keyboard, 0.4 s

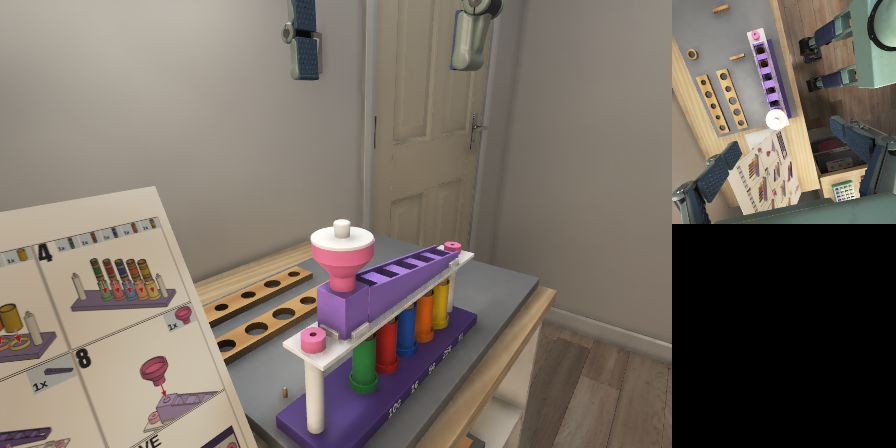R 29 -16 316, 1 100 0, 75 0 -66, 138. Base. Camera 345, 0 32 95, 100 1 0

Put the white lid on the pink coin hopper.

esc
